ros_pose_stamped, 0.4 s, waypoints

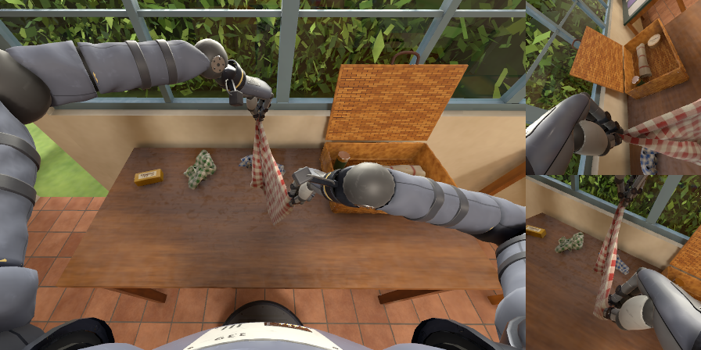R 392 -78 353, -10 34 -93, 99 8 -8, 0, tips 16 41 125, 22 53 126, 5 49 126, -12 47 121, -27 49 109. L 639 10 431, 19 1 -98, -39 92 -7, 0, tips 13 -41 125, 21 -49 125, 4 -48 126, -12 -47 122, -27 -49 109. Base. Head 0 52. Camera 125 0 799, 62 0 -79, 0 -100 0
right_pose: {position: {x: 0.3919, y: -0.0776, z: 0.3533}, orientation: {x: -0.672, y: -0.718, z: -0.093, w: 0.156}}
right_gripper: {position: 0.0000}
right_thumb: {thumb_x: 0.0165, thumb_y: 0.0407, thumb_z: 0.1251}
right_index: {index_x: 0.0224, index_y: 0.0525, index_z: 0.1264}
right_middle: {middle_x: 0.0047, middle_y: 0.0485, middle_z: 0.1260}
right_ring: {ring_x: -0.0122, ring_y: 0.0467, ring_z: 0.1214}
right_little: {little_x: -0.0272, little_y: 0.0492, little_z: 0.1091}
left_pose: {position: {x: 0.6391, y: 0.0104, z: 0.4312}, orientation: {x: -0.200, y: 0.975, z: -0.015, w: 0.097}}
left_gripper: {position: 0.0000}
left_thumb: {thumb_x: 0.0133, thumb_y: -0.0406, thumb_z: 0.1247}
left_index: {index_x: 0.0214, index_y: -0.0495, index_z: 0.1253}
left_middle: {middle_x: 0.0043, middle_y: -0.0484, middle_z: 0.1261}
left_ring: {ring_x: -0.0121, ring_y: -0.0467, ring_z: 0.1218}
left_little: {little_x: -0.0274, little_y: -0.0488, little_z: 0.1091}
base: {forward: 0.0000, left: 0.0000, turn_left: 0.000}
head: {pan: 0.001, tilt: 0.907}

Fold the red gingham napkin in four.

right_pose: {position: {x: 0.3966, y: -0.0770, z: 0.3862}, orientation: {x: -0.690, y: -0.713, z: -0.062, w: 0.110}}
right_thumb: {thumb_x: 0.0170, thumb_y: 0.0601, thumb_z: 0.1173}
right_index: {index_x: 0.0195, index_y: 0.0389, index_z: 0.1211}
right_middle: {middle_x: 0.0049, middle_y: 0.0419, middle_z: 0.1225}
right_little: {little_x: -0.0276, little_y: 0.0495, little_z: 0.1091}
left_pose: {position: {x: 0.6612, y: 0.0054, z: 0.4267}, orientation: {x: -0.163, y: 0.980, z: 0.000, w: 0.114}}
left_gripper: {position: 0.0004}
left_thumb: {thumb_x: 0.0167, thumb_y: -0.0607, thumb_z: 0.1167}
left_index: {index_x: 0.0199, index_y: -0.0389, index_z: 0.1211}
left_middle: {middle_x: 0.0047, middle_y: -0.0424, middle_z: 0.1231}
left_little: {little_x: -0.0273, little_y: -0.0486, little_z: 0.1091}
base: {forward: 0.0003, left: 0.0000, turn_left: 0.000}
head: {pan: -0.003, tilt: 0.907}
